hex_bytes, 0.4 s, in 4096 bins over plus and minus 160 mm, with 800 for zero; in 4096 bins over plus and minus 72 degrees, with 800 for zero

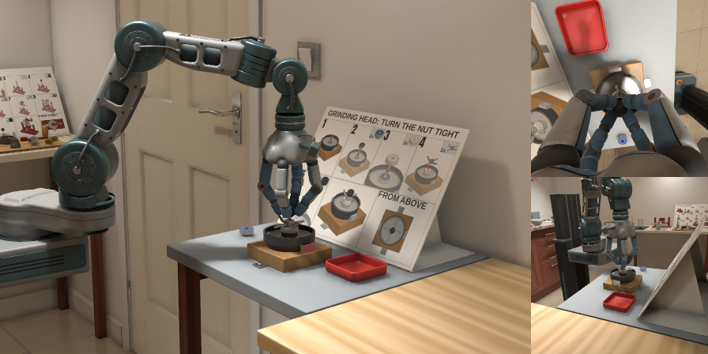R 48 414 1532, 0 100 0, -95 0 32, 20, tips 0 -19 157, 20 0 157, 0 20 158, -19 0 157. Base. Camera 523, 0 22 97, 100 0 0

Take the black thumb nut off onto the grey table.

7F8888705800801883F7D800800800800800800800800800800800800800800800
